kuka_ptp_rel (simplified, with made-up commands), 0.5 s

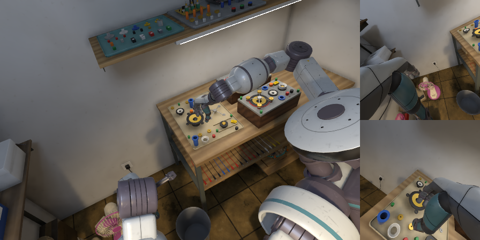R joints 143 42 -96 120 66 -86 90, 720 -74 156, 1 3 -100, 98 -18 1, 46, tips 22 25 153, 33 92 154, 9 92 154. L joints 39 82 41 129 88 -99 34, 513 456 293, 0 0 -100, -100 0 0, 119, tips 21 14 152, 30 -130 154, 6 -130 154. Torso joints 268. Base. Camera 130 503 944, 59 -42 -69, -69 -71 -16

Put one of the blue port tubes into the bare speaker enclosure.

R: PTP_REL {A1 -2.56, A2 -10.24, A3 -1.78, A4 -2.35, A5 -2.30, A6 -0.72, A7 4.63}
R: GRIP(50.5)
R: SET_middle({middle_x 0.0, middle_y -0.2, middle_z 1.0})
L: PTP_REL {A1 -0.01, A2 0.15, A3 -0.07, A4 0.20, A5 0.03, A6 0.08, A7 0.24}
SET_torso({t1 0.9})
